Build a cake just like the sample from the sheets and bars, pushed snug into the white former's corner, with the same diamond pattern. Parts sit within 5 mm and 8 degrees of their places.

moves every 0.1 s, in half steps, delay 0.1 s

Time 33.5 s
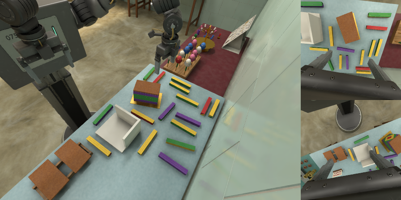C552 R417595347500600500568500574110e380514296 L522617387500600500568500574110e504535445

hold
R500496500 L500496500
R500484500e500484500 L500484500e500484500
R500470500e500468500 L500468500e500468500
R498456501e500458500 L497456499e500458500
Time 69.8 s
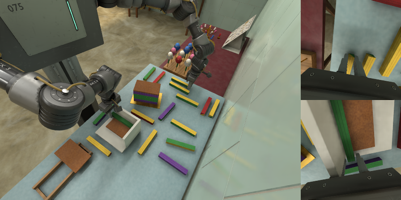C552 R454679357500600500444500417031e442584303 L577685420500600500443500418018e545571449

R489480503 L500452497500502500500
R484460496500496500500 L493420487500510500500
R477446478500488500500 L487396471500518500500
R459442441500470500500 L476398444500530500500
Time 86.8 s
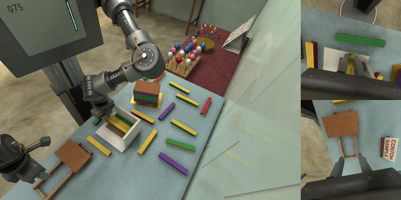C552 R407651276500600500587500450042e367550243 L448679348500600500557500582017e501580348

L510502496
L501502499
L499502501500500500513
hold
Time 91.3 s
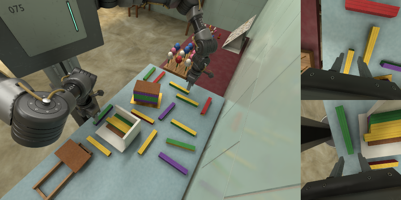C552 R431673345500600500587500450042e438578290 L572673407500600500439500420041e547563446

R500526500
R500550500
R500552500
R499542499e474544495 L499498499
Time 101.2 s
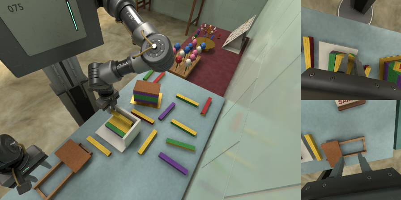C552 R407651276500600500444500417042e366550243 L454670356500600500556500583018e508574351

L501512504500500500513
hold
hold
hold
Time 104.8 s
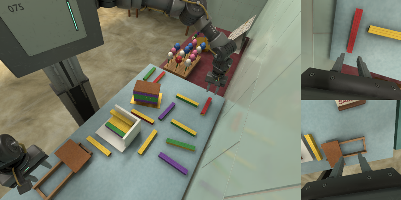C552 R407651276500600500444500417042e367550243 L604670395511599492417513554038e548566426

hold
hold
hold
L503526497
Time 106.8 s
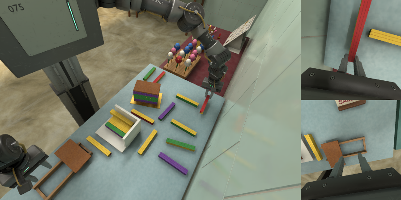C552 R407652276500600500444500417042e367551243 L601679393512599493415514551017e547573423

L385458470499476504500e500464564
L373468464497472506500
L371472461497470506500
L371474464499466507500
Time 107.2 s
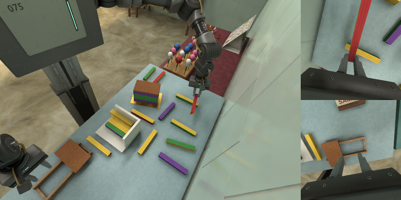C552 R407651276500600500444500417042e366550243 L574668386511599493407513534017e548565437

L371474464499464507500
L368474464499462507500
L368476464499462507500e505498455
L369476463499460507500e506494436
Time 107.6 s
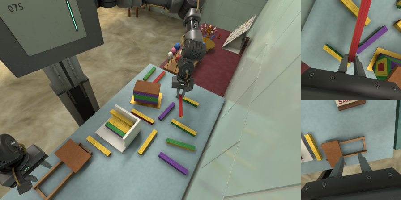C552 R407651276500600500444500417042e367550243 L546662379509599494401510508017e548565437

L369476463500460508500e503498419
L368474464500460508500e500496405
L369474466500460506500e495480381
L369474466500460506500e483474362
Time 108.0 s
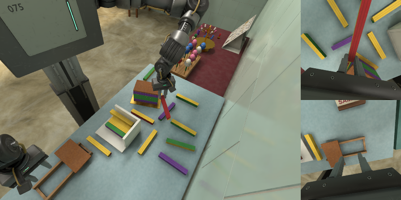C552 R407651276500600500444500417042e367551243 L522658372507600495402506483017e549564421

L371474464502460507500e466464345
L368476464502460507500e448466335
L369474463501460504500e430458327
L369474466501462504500e411464336
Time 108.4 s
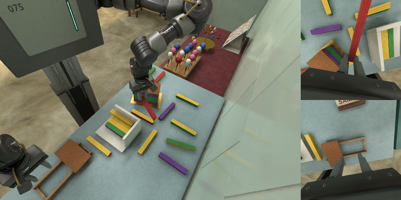C552 R407652276500600500444500417042e367551243 L492651364504600497412502452017e542557390

L372472466501464504500e400472353
L372474466501466504500e389480370
Re501500501 L371478467501468504500e381484385
L375496468501470504500e379502403
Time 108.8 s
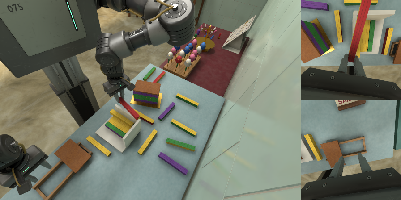C552 R407651276500600500444500417042e367551243 L464646357502600499427501431017e520551358

L381520471501474504500
L416556483500478503500
L462590499501482501500
L499592510500490500500
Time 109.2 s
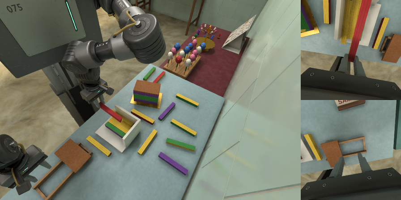C552 R407652276501600500444500417042e367550243 L443653352501600500441501419017e497556342

L516570512
L514540508
hold
hold
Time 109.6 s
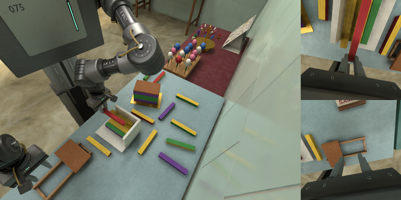C552 R407651276500600500444500417042e367550243 L445666354500600500444500417017e498571344

hold
L504514501
L510528504
L510530507
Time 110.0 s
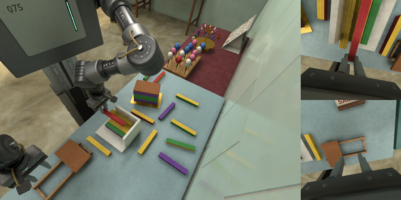C552 R407652276501600500444500417042e367550243 L445668354501600500443500418017e498572345

L507524507
L506518503
L506512500
L513506493
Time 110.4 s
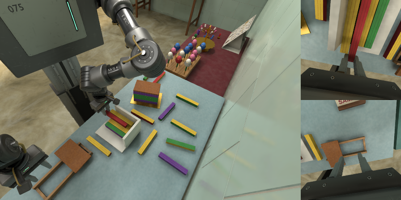C552 R407651276500600500444500417042e367550243 L447673355501600500444500417017e500577347

L522502488
L527500484
L525500485e521486510
L515500490e517488505
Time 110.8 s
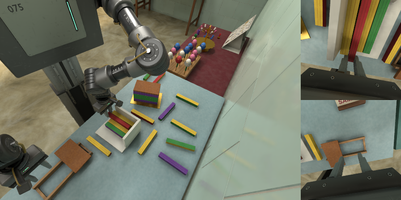C552 R407651276500600500444500417042e367550243 L451673352501600500443500418017e504576349

L508500494e509494503
L500500500
L499500501500500500513
hold
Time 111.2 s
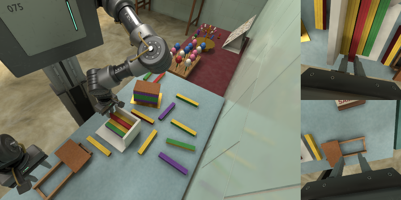C552 R407651276500600500444500417042e367550243 L452673352500600500443500418017e506575350

L497500500
hold
L499498501
L496492504
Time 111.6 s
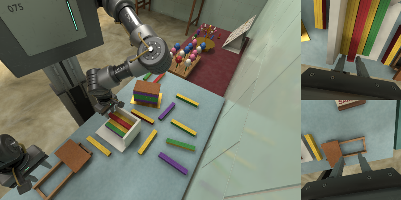C552 R407651276500600500444500417042e367550243 L452673352500600500443500418030e505575350

L492480506
L490460507
L493440507
L499412510
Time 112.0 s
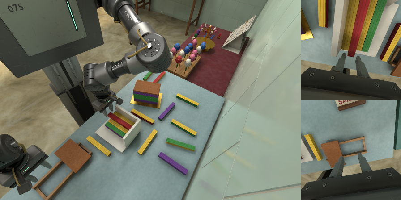C552 R407651276500600500444500417042e367550243 L450667353500600500443500418030e504572348

L513392512
L551406513500508500500e549400525
L588436515500518500511
L614474521501530501500
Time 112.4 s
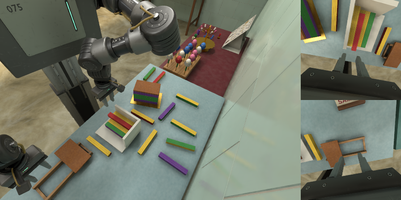C552 R407652276501600500444500417042e367550243 L457648355500600499440500420030e508554348

L626500525501542501500
L624512536500552500500
L617512549500558500500
L607512565500562500500e577504641
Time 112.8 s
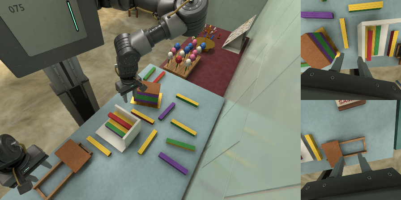C552 R407651276500600500444500417042e367550243 L483647361500600500418500443041e532550372

L600512575499566499500e563502647
L591512587499570499500e551506655
L581514598500570500500e535508659
L567514609501568499500
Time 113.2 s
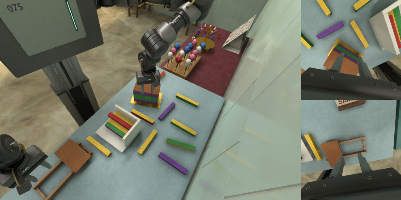C552 R407651276501600500444500417042e367550243 L501649375500600500402500482041e547551403

L554512616499566499500
L536512621499560499500e486526681
L521514623500556500500e468526672
L509522623501550499500
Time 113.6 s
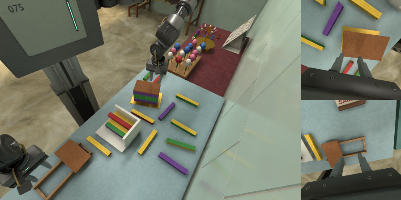C552 R407651276500600500444500417042e367550243 L514653402500600499406500534041e548555441

L499536616501540499500
L494562586500524500500e451532600
L497582555500510500500
L501574528
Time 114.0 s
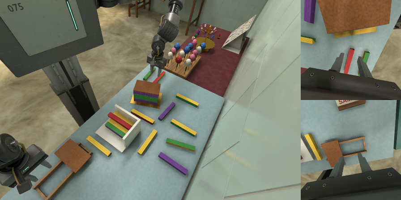C552 R407651276501600500444500417042e367550243 L515661422500600500416500555041e539560470

L502552507
L499528499
L499508499
hold
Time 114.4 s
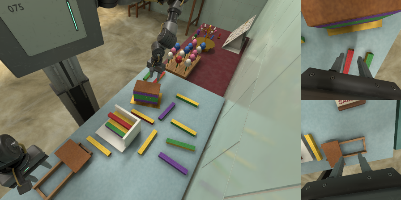C552 R407652276500600500444500417042e367550243 L515673426500600500417500556041e538565470

hold
L500524500
L501548499
L500554500e501534482
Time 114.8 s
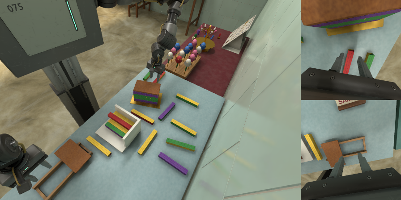C552 R407651276500600500444500417042e367550243 L514676426500600500417500556041e538566470

L500544500
L499530501
L500518500500500500474
L500508500
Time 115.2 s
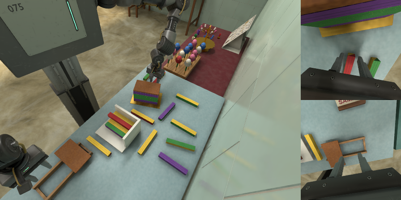C552 R407651276500600500444500417042e367550243 L515685426500600500417500556041e538571466

hold
hold
hold
hold
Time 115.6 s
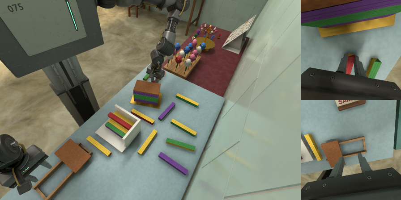C552 R407651276500600500444500417042e367550243 L515685426500600500417500556019e539572466

L500496500
L500476500
L499448499
L500412494500504500500
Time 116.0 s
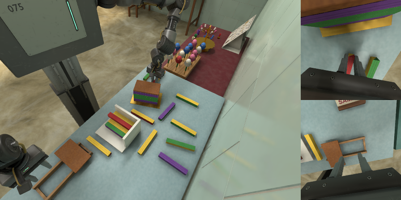C552 R407651276500600500444500417042e367550243 L515683426500600500417500556018e538571467

L500386489500510500500
L501374473500520500500
L503378453500528500500
L510412421501534499500e542472416
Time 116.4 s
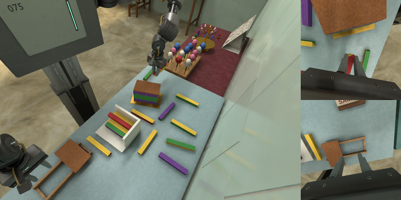C552 R407651276500600500444500417042e367550243 L515658422500600499423501564018e537561472

L511448388503538500500e561476365
L503476367503542500500e559478329
L489492362503544500500e543484317
L469500365501548499500e525496318
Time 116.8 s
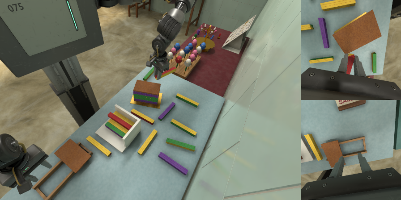C552 R407651276500600500444500417042e367550243 L515648398500600500444500583018e547556448

L451500372500548500500e505484319
L433498380500550500500e485482316
L423498390499550499500e469494331
L409500398500550500500e456504341
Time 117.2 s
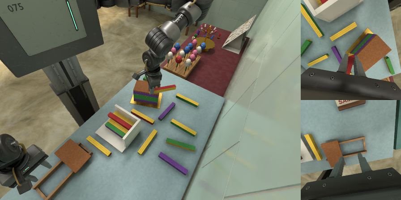C552 R407651276500600500444500417042e367550243 L504648372500600501478500597018e548553409

L397500408500550500500e439506344
L385498423499548501500e424486349
L377500437499548501500e408482356
L372500451500546500500
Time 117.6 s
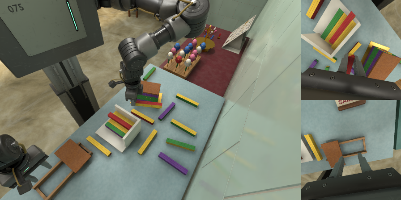C552 R407651276500600500444500417042e367550243 L484648355500600500509500600018e535553375

L366500466500542500500
L367506480500538500500
L371516490499536501500
L400548500499530501500
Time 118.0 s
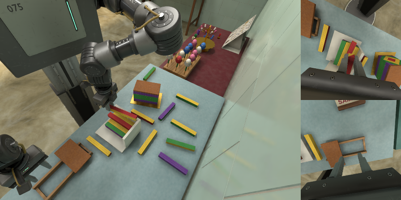C552 R407652276500600500444500417042e367550243 L453649347500600501543499590018e511554350

L438578510500524500500
L476578513500514500500
L504558513
L513530507
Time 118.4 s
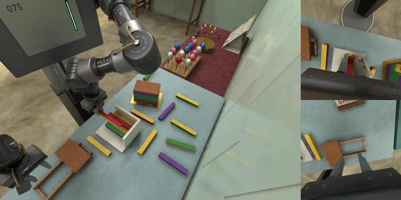C552 R407651276501600500444500417042e367550243 L441664349500600501556499583018e496568342

L506510503
hold
hold
hold
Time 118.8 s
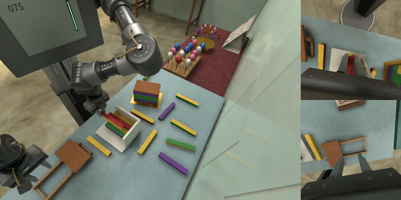C552 R407651276500600500444500417042e367550243 L442666349500600501556499583018e497572344

L504514501
L507528504497500500500e506516506
L509530506
L507526504
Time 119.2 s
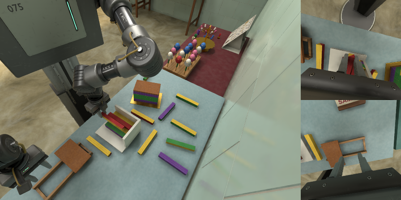C552 R407651276500600500444500417042e367550243 L443670350500600500556500583018e497574344

L506520503
L506512500
L511504494
L518500490
